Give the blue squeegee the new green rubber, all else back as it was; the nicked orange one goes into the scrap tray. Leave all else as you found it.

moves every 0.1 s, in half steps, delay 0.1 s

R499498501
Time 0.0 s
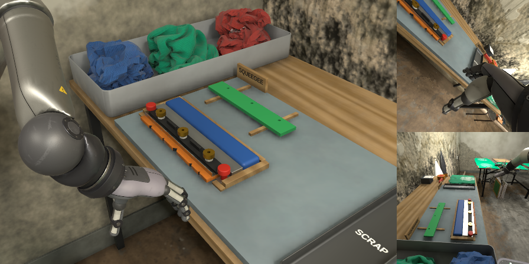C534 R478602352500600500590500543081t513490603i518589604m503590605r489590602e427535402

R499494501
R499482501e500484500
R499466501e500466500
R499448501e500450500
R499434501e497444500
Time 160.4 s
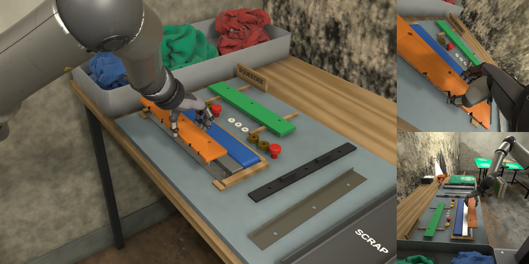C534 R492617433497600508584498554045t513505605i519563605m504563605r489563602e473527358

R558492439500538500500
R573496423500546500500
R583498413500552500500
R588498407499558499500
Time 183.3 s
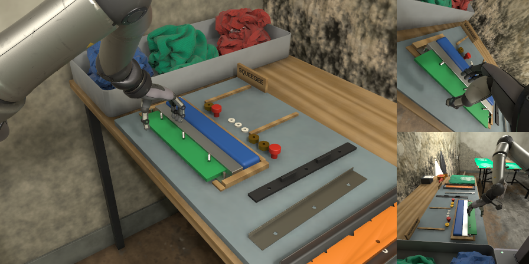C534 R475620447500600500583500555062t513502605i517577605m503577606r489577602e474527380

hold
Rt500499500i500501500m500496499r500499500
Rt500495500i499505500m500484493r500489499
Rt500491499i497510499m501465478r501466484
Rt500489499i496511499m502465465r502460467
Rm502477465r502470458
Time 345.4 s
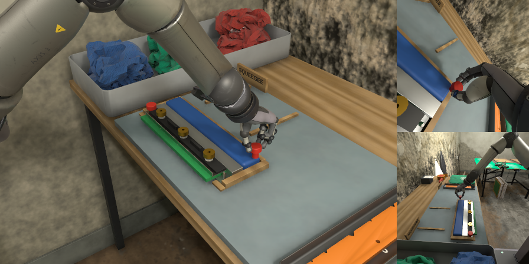C534 R525619418500600500584500555019t512521604i520552605m505553605r492536547e470521369

R424500464i498491497
R441504472
R461508480
R479510488
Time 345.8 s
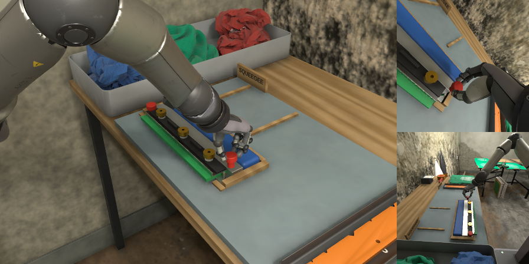C534 R513619411500600500583499555019t512521604i520552606m505553605r492536547e467523351

hold
hold
hold
hold
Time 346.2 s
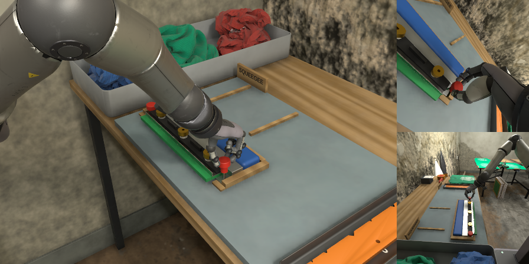C534 R510620409500600500584500555019t512521604i520552606m505553605r492536547e467524348

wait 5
R499500501
hold
hold
hold
R499502501
R497504503
R499506504
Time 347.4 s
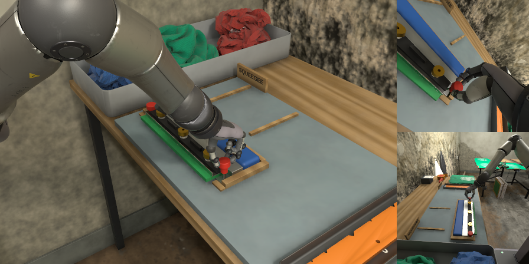C534 R510621409500600500584500555019t512521604i520552606m505553605r492536547e467525348

R497508503
R499510501
R499510501
hold
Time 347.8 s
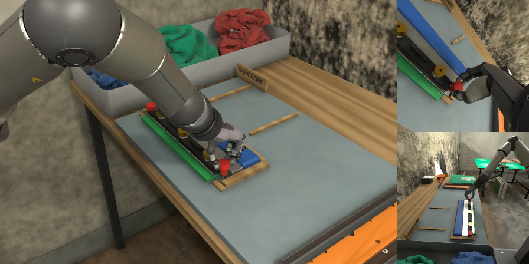C534 R510622410500600500584500555019t512521604i520552606m505553605r492536547e468526347

hold
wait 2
R497504500t502526491i497485494m500490496r500500501
R497508500t505539480i496477489m500482492
R497512500t507544473i496474486m499479489
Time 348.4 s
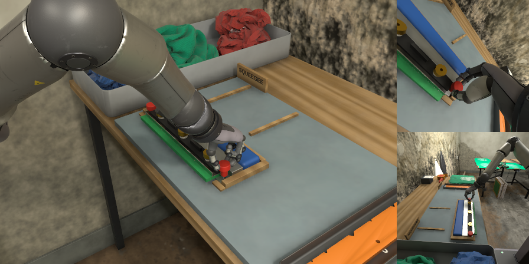C534 R510623410500600500584500555018t512522604i520552606m505553605r492536547e469527347

R499512501t508545473i495472486m498477488
R499514501i495473486m495476487r500500499
R499514501t511544473m497475486
R499518499t512544472e510514501
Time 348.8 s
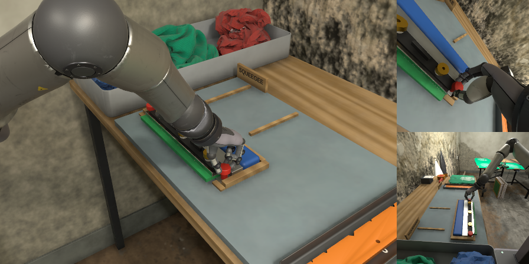C534 R510625410500600500583500555016t508523604i521550605m505553605r492536548e470529347

R499524499
R499528499
R499532499499500501500t511544472i495476487
R500536497
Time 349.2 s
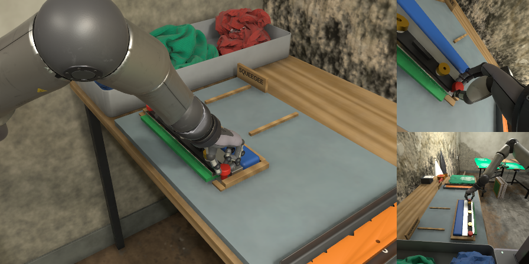C534 R510626410501600501583499555016t508523604i520550605m504553605r492536547e471530347

R500540497
hold
R500538497
R500538497
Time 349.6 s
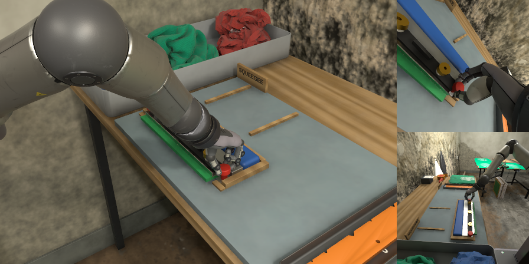C534 R510626410502600501583498555016t507522603i521548604m504553605r492536547e471531346

hold
hold
R500524497499500504500
R499512499499500501500
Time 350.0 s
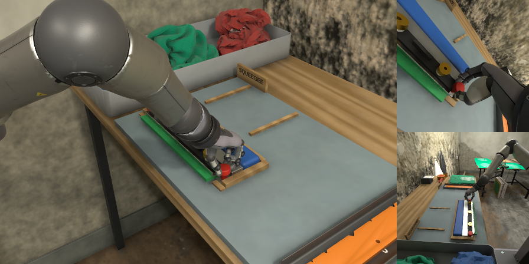C534 R510626410502600501583498555015t506522603i521548604m504552604r492536547e472532347

R499502499500500500500
R499492499
R500490500
R499492501
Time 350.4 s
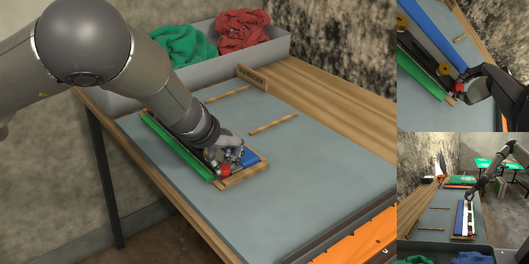C534 R510626410502600501583498555015t506522603i521548604m505553605r492536547e471531346

hold
hold
R499498501t510538482i496483492m500482490
R499500501t503514497i498494498m500493498
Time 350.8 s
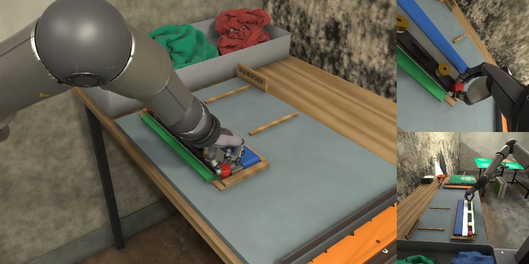C534 R510625410502600501583498555015t506522603i521548604m504553605r492536547e470531345

Rt500499500i501500500m501501500
Rt502498500i503501500m504503501
R499498499t501498500i501503500m501504500
R499494501t500497499i501503499m501504499
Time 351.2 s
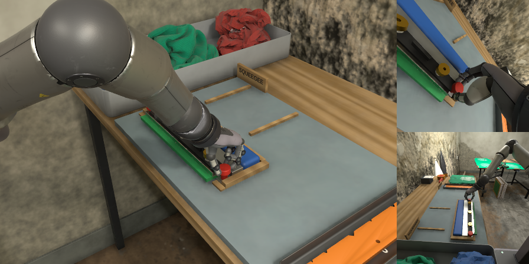C534 R510625410502600501583497555021t506519603i521551605m504554605r492536547e470531345

R499486501t504493500i500512500m501510500r500499504
R499480501t505495501i500512500m501507500
Rt505497501r500500505e493504485
Rt503500501i499503500r500499505e498530462
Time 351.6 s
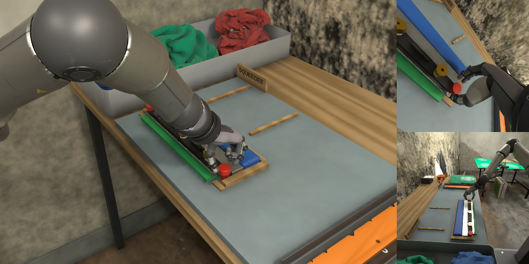C534 R510623410502600501583498555036t509514604i521562605m505563605r492535550e470529345

R497496503t502501500e502556446
Rt502501500r500499503e503570439
Re501578441
Re500582448
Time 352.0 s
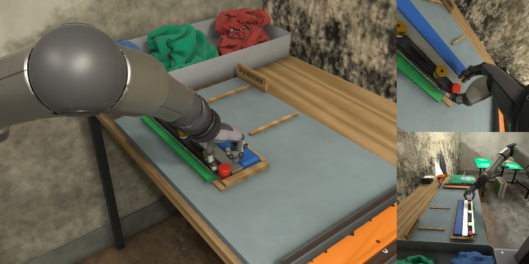C534 R510623410502600501583498555036t512514604i520563605m505563605r492534555e470536339

Re498580453
Re496574463
Rt500498500i500503500m500503500e495566470
R499486499t500490500i500511500m500511500
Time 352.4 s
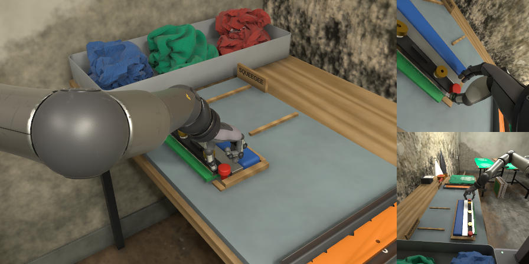C534 R510623411502600501583498555036t513514604i520563605m505563605r492534555e470549331

R497468497t500483500i500517500m500517500
R489442497500502500500
R477420495500508500500t500491500i500508500
R462406491499514501500
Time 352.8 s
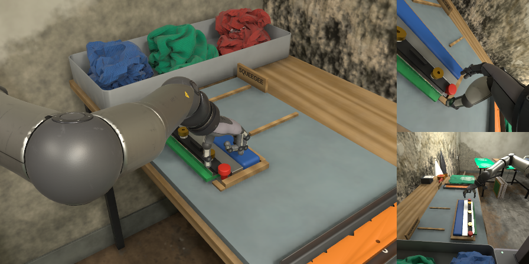C534 R509617410502600501584498554067t512499604i520579605m505579605r492534555e468554327

R449398487500518503500
R446406484499520504500
R447420486500518503500
R459440488499514501500
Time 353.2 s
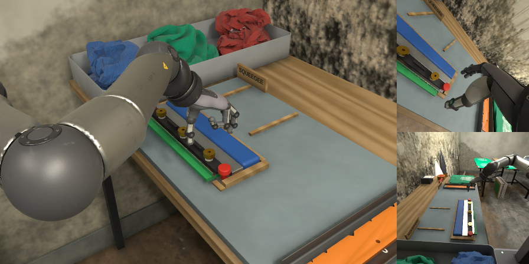C534 R502602408501600501589499546070t512497604i520581605m505580605r492534555e464554323

R469456492499510501500
R482472496499508501500e500506500
R490486499499504501500e500504500
hold
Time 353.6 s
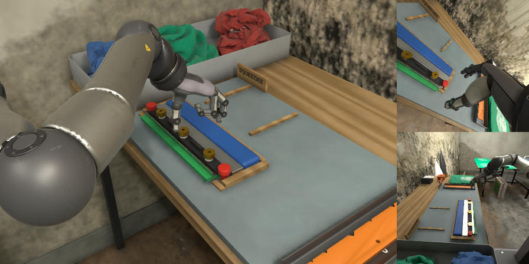C534 R497594406501600500591499540070t512497604i520581605m505580605r492534555e463554321

hold
hold
hold
hold
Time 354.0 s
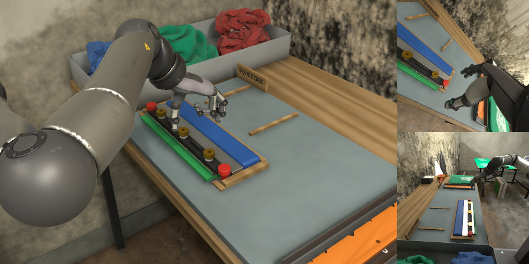C534 R497594406500600500592500540070t512497604i520581605m505580605r492534555e463555321

hold
hold
hold
hold
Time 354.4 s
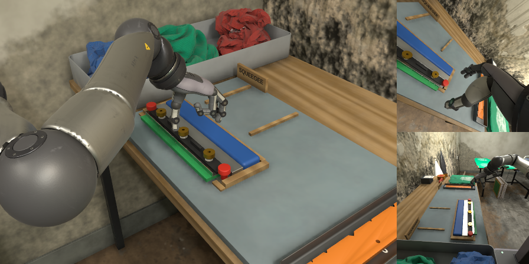C534 R497594406500600500592500540070t512497604i520581605m505580605r492534555e463555321

hold
hold
hold
hold
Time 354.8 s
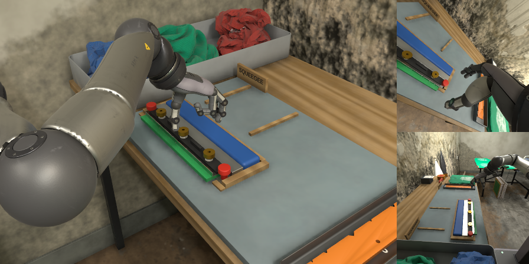C534 R497594406500600500592500540070t512497604i520581605m505580605r492534555e463555321

done
